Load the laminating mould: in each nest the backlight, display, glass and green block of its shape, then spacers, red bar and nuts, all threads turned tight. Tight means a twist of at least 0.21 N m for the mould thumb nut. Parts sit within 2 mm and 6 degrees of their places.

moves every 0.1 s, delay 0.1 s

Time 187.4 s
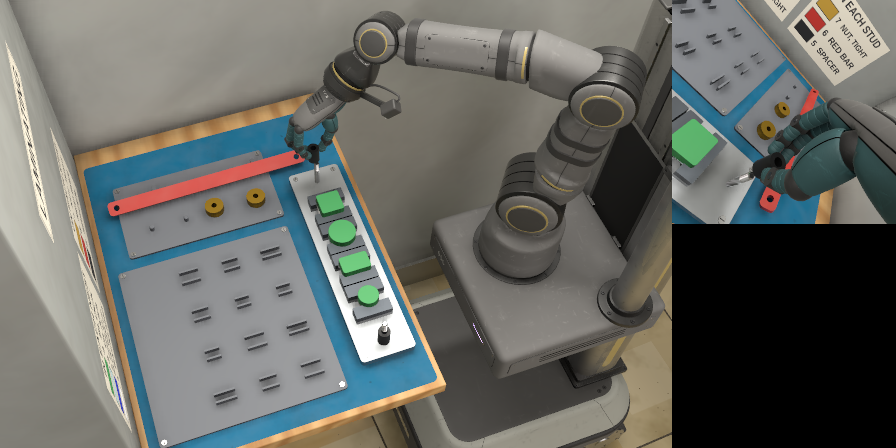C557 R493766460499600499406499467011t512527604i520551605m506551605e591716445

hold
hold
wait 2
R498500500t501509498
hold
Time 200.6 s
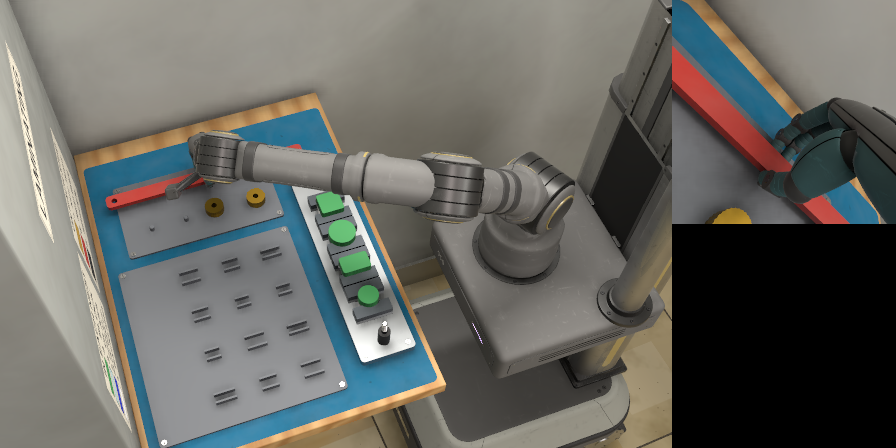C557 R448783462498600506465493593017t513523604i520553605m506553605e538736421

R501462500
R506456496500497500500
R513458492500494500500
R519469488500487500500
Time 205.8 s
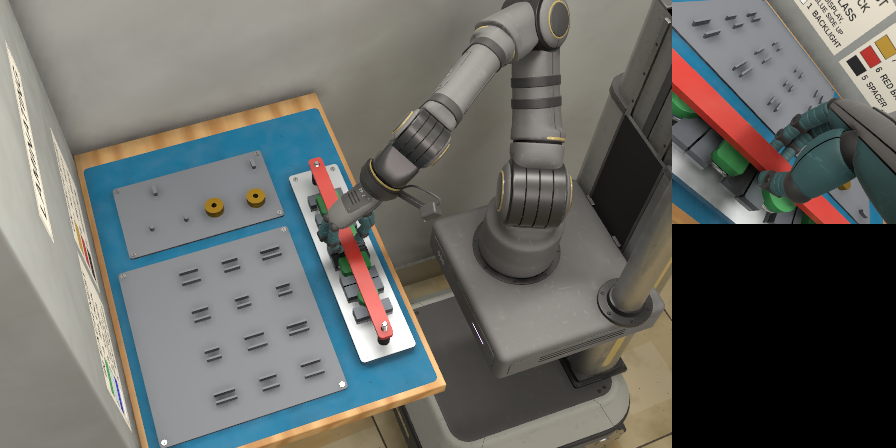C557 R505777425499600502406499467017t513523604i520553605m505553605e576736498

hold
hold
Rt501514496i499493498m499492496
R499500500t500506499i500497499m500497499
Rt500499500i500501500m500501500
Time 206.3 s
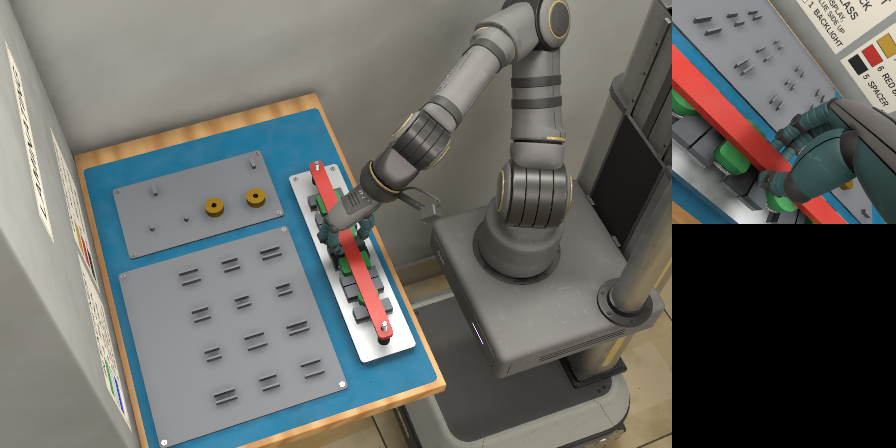C557 R505777425499600502406499467017t513523604i520553605m505553605e576736498

Rt500499500
Rt500499500i500502500m500502500
Rt500498500i500502500m500502500
Ri500503500m500503500
hold
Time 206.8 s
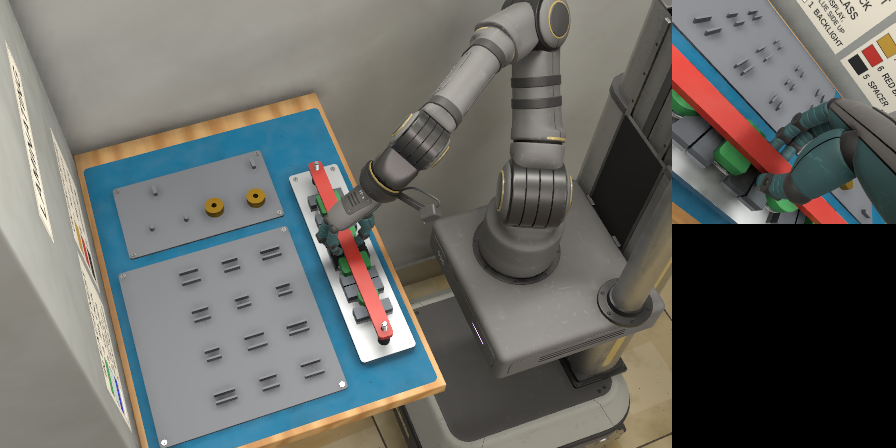C557 R505777425499600502406499467024t513520604i520556605m505556605e576736498

Rt500501500i500503500m500502500
Rt500501500m500502500
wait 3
R497496502
R494491505t500498500i500501500m500501500
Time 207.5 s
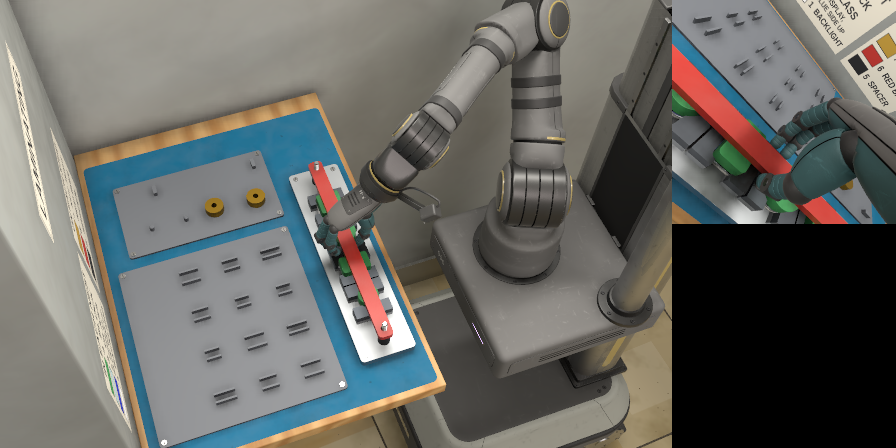C557 R505777425499600502406499467026t513520604i520559605m505559605e576736498

R482489514t500495500i500505500m500505500
R468491524t500494500e494500500
R454495534t500496500
R446497540499500500500
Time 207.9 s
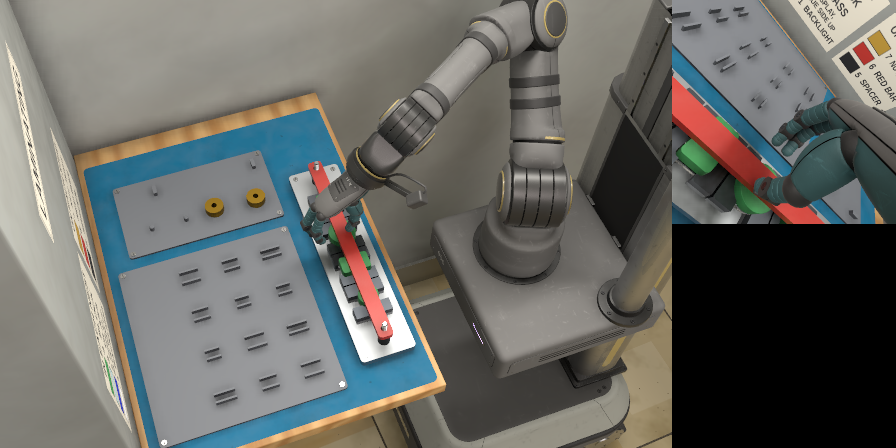C557 R496774431499600502406500467035t513515604i520563605m505563605e574736498

R442499544
R441500545499501500500
R444505543
R450511538499501500500
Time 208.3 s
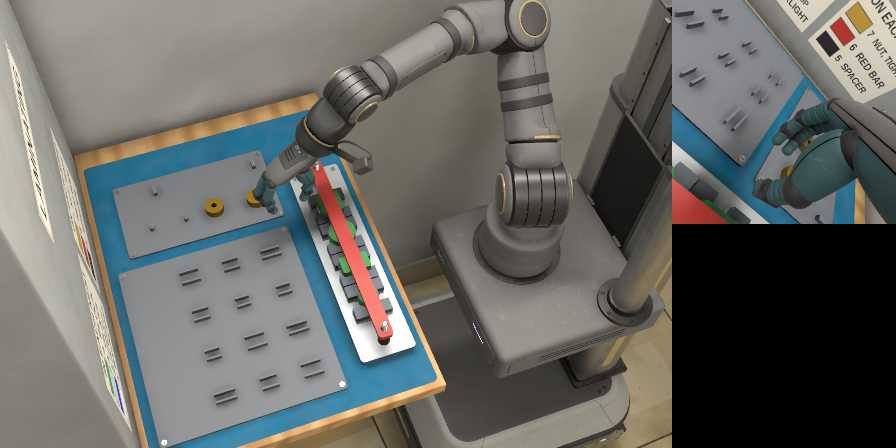C557 R478774445500600500406500467036t513515604i520564605m505564605e567738499

R464517527500500500500
R480521515
R492517506
hold
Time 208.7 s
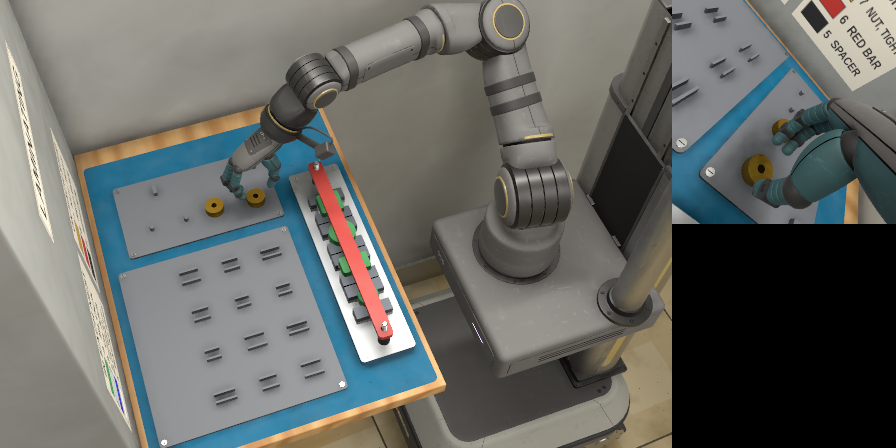C557 R469780452500600500406500467036t513515604i520564605m505564605e562741500

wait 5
R500500499
hold
hold
hold
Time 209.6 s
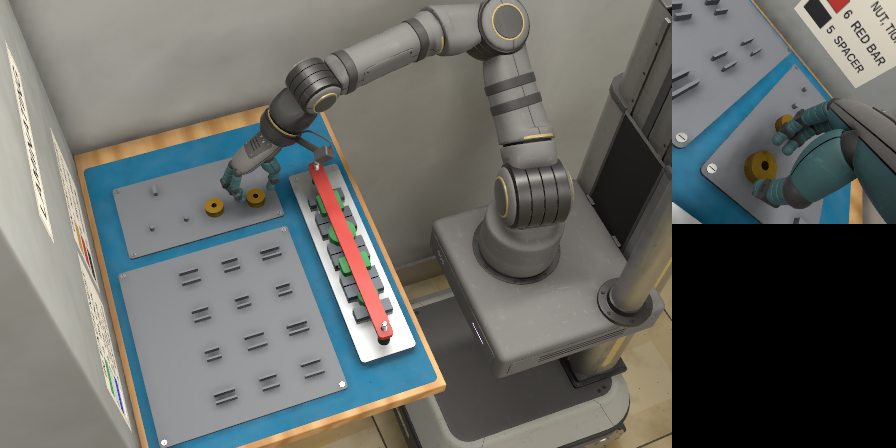C557 R469781452500600500406500467036t513515604i520564605m505564605e562741500

R499504499
R499507499e498505503
R499511499e498505503
R500511500
R500509500
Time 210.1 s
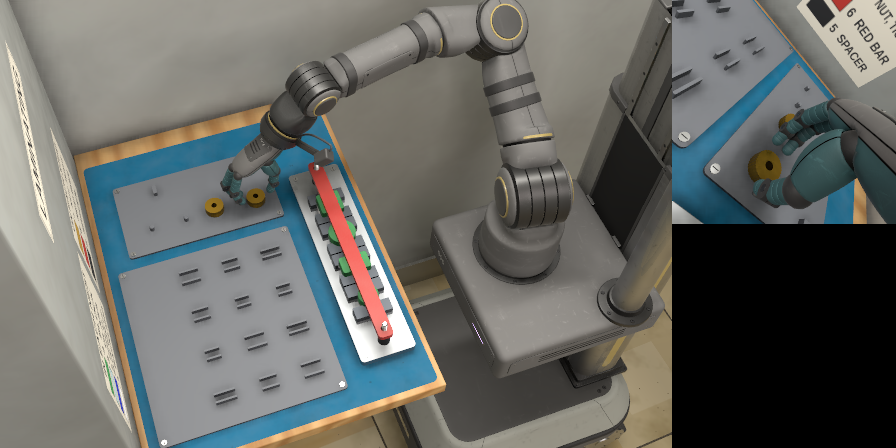C557 R469783452500600501406500467036t513515604i520564605m505564605e561742500

R500506500
hold
hold
hold
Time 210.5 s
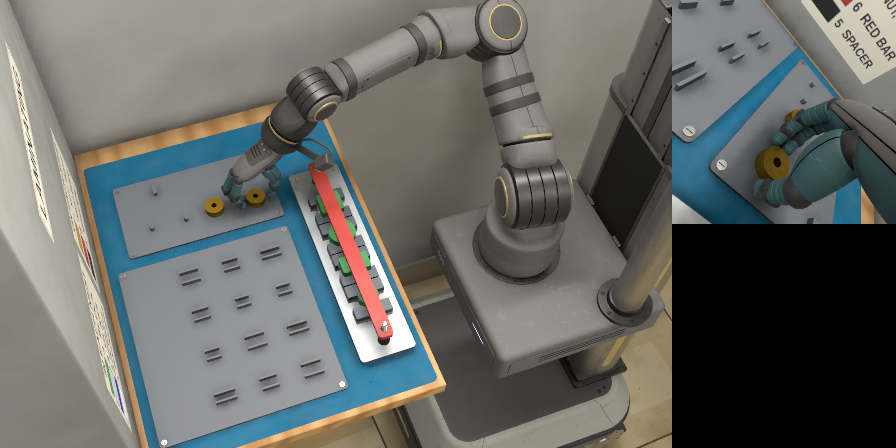C557 R469785452500600500406500467036t513515604i520564605m505564605e561742501

R499500500t500506500i500495500m500495500
hold
Rt500506500i500495500m500495500
Rt500505500i500495500m500495500
Rt500502500i499498500m500499500
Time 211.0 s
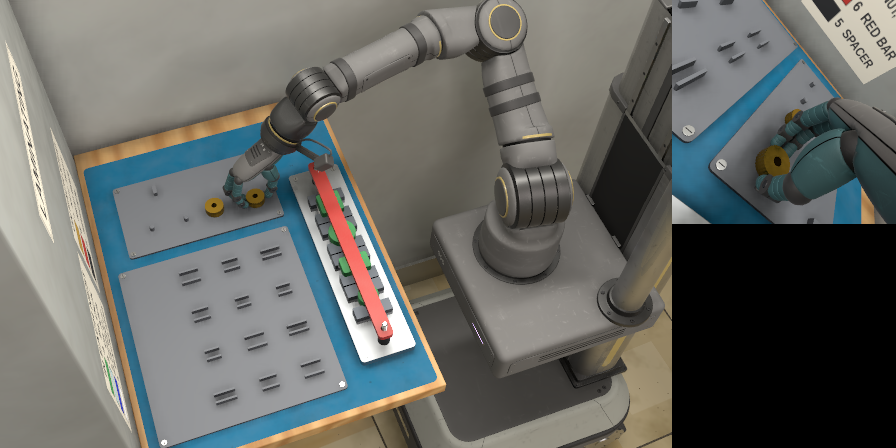C557 R469785452500600500406500467026t513520605i520558606m505558605e561742501

Rt500507498i499497499m500497499
Rt501513496i499495498m500495497
Rt501513496i499494498
Rt501513497i499493499m500493498
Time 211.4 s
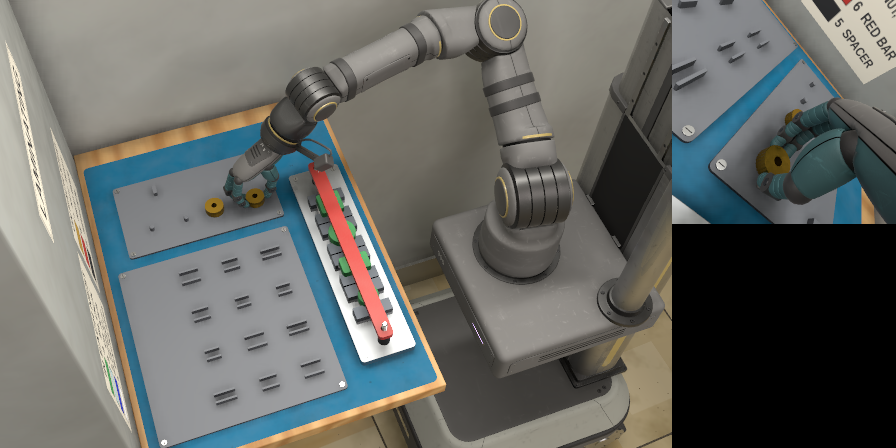C557 R469785452500600500406500467023t513522604i520558605m505558605e561742501

hold
hold
Rt500509498i500495499m500495499
hold
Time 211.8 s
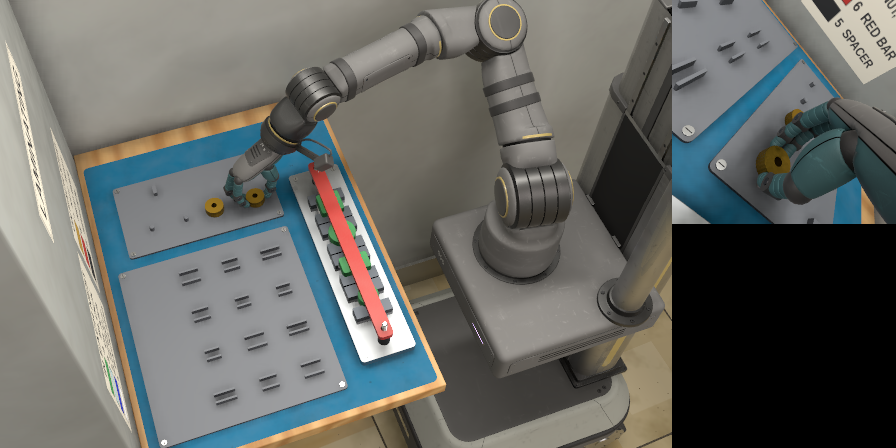C557 R469785452500600500406500467023t513521604i520557606m506558605e561742501

hold
R500494500
R500487500
R500474500
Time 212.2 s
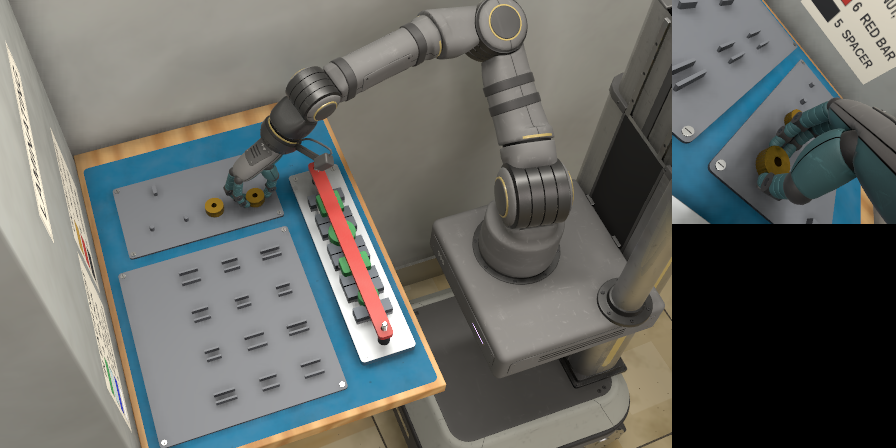C557 R469784452500600500406500467024t513521604i520557606m506558605e561742500

R500463499
R504456493500498500500
R509457487500495500500t502511498m499494498
R513468482499488500500t502513497i499494498m499493497
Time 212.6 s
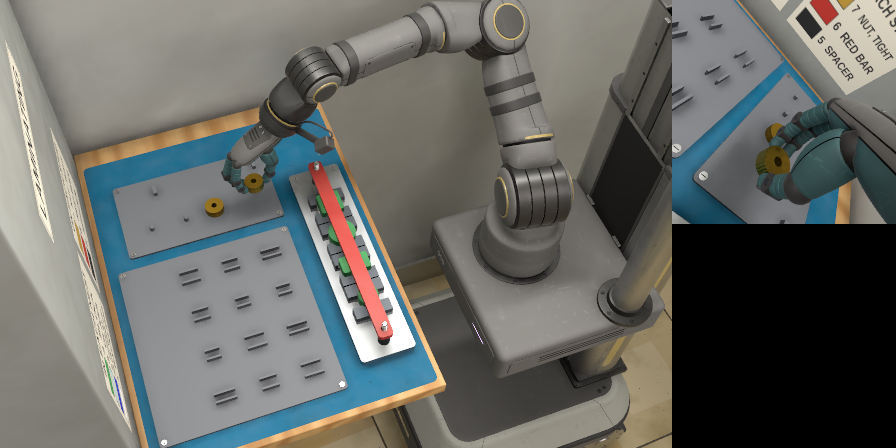C557 R470771451500600500406500465024t513521604i520557606m506558605e561739498

R515482480500482500500
R517492478500477499500e491515508
R519497475500475500500m500494498
R521499473500475499500
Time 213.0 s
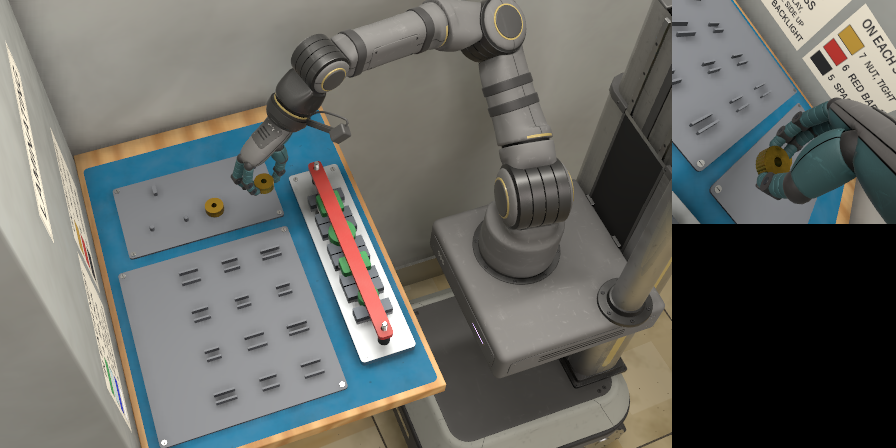C557 R475767444500600500416500445023t513521604i520557605m505557605e559742500

R522500471500475500500
R522500470500475500500
R522500470500475500500
R523500470499475499500
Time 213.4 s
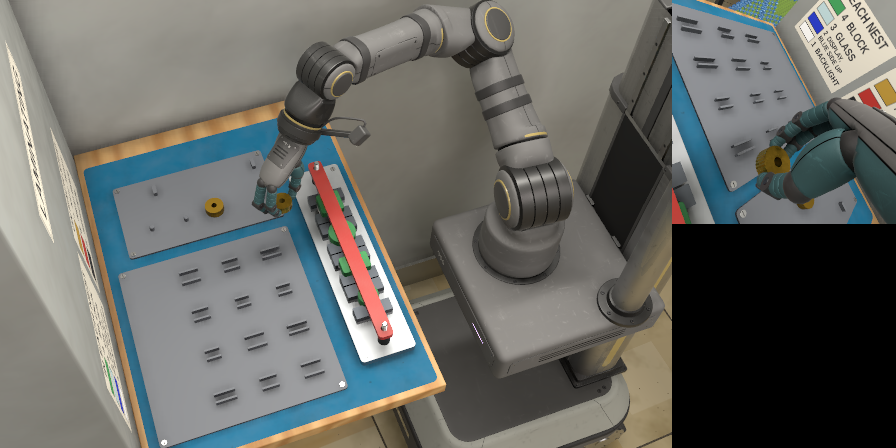C557 R483767434499600501435500424023t513521604i520557605m505557605e556746501

R523499470499475499500
R523500470500475499500
R523499470500475500500
R522500470500475500500e477510493
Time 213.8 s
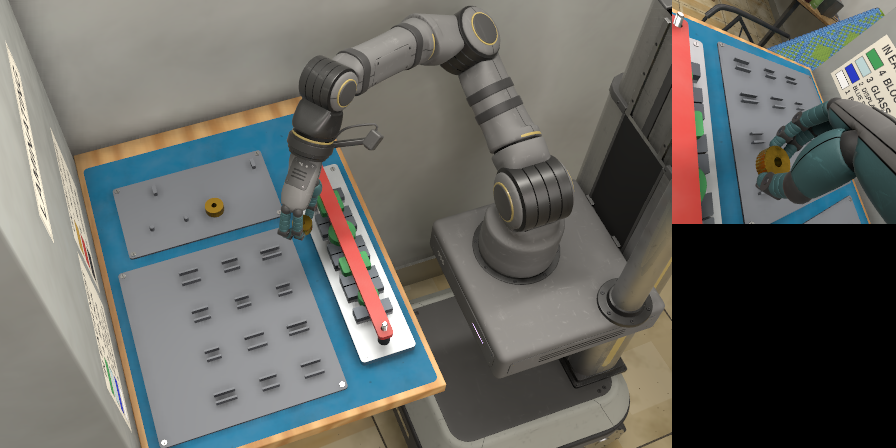C557 R490767424500600500459500409023t513521604i520557605m505557605e550749500

R523499470499474500500
R522500470500474500500
R523500470500475500500
R523500470500475499500
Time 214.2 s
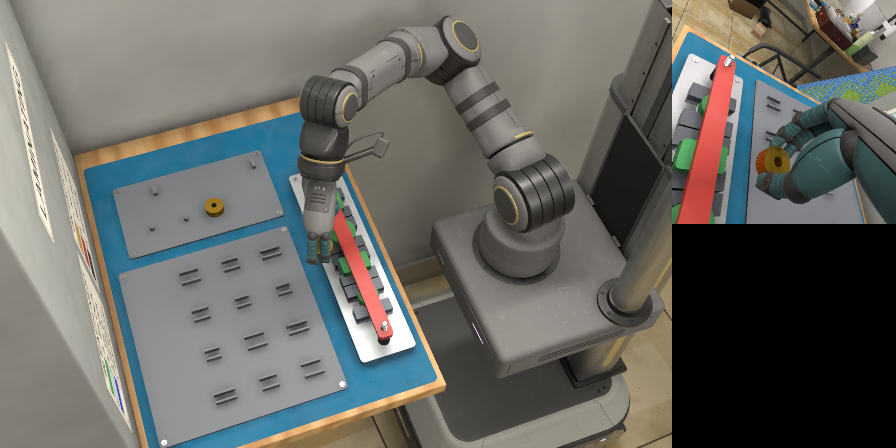C557 R498767414499600500487500401023t513521604i520557605m505557605e543752497

R523499471500475499500
R522499470500475499500
R522499470500475500500
R522500470499475500500
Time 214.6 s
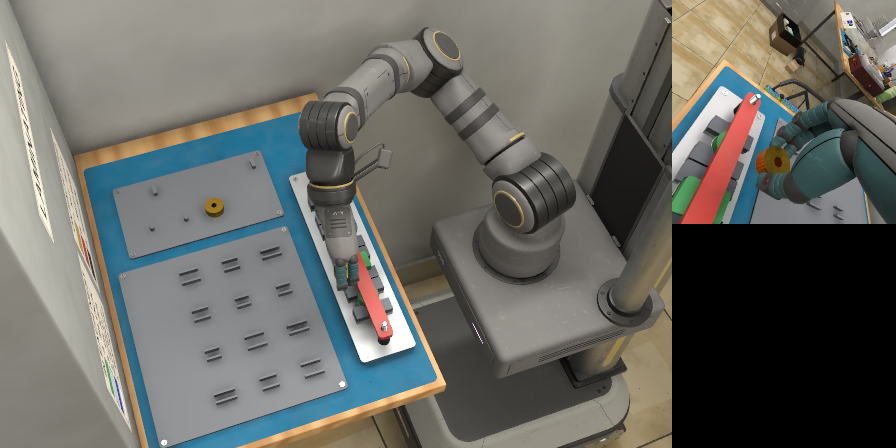C557 R506767405500600500516500401023t513521604i520557605m505557605e535752491

R522500472499475500500
R519500476499475500500
R516500480500475500500e479506474
R515501481500478500500t500513496
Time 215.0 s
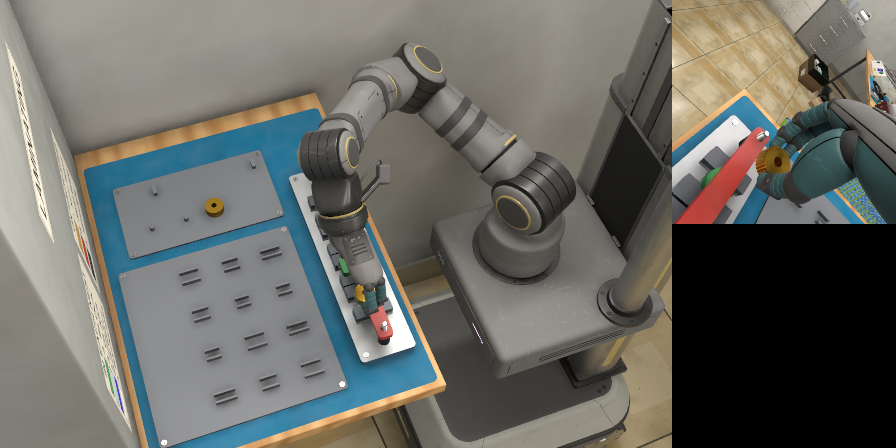C557 R512767396500600500543500410023t513521604i520557605m505557605e528753483

R514502481500482499500
R513506483
R511508486500495500500
R507508492
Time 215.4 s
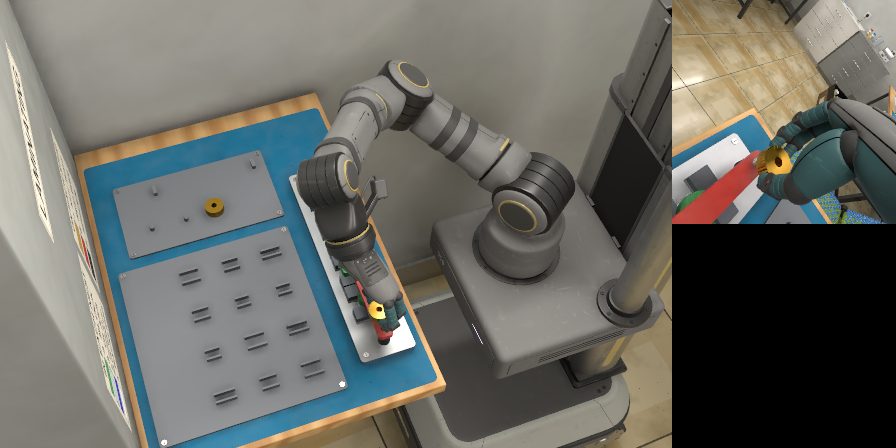C557 R517768390501600500557500418023t513521604i520557605m505557605e524754477

R503504496
hold
hold
hold
Re509485503
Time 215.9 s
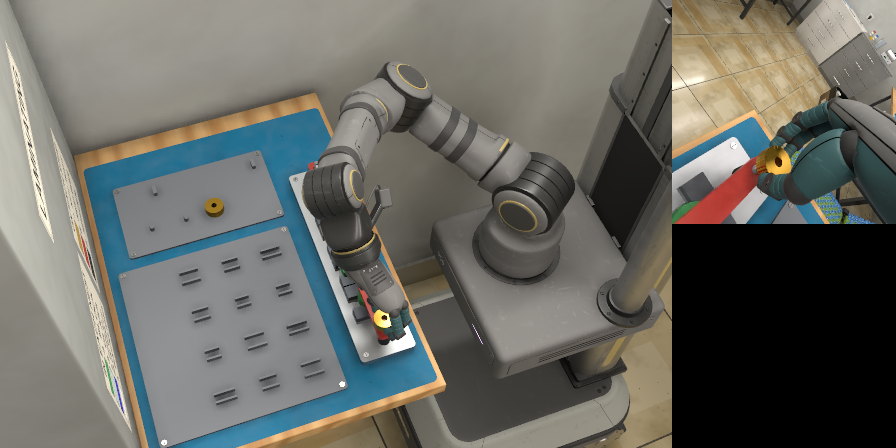C557 R518770389500600500557500418023t513521604i520557605m505557605e524754477

Re520469505
Re530456504
R500500500e534453500
Re537454494
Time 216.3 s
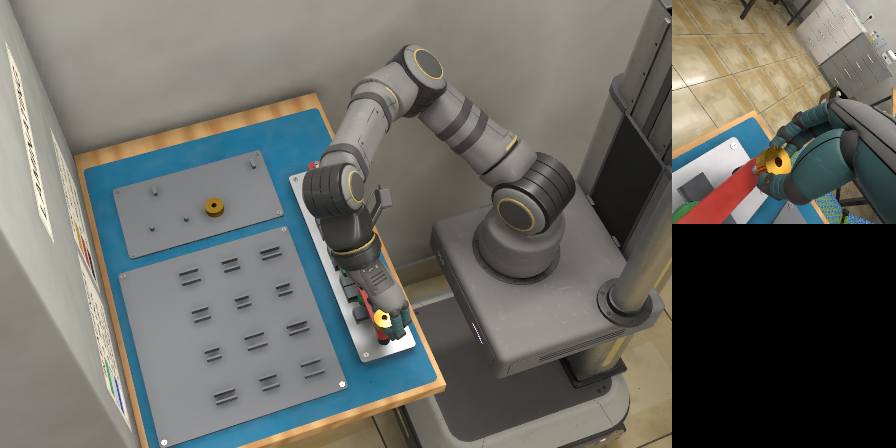C557 R518770389500600500557500418023t513521604i520557605m505557605e532743478

Re538456489
Re539459483
Re539462479
Re538465474
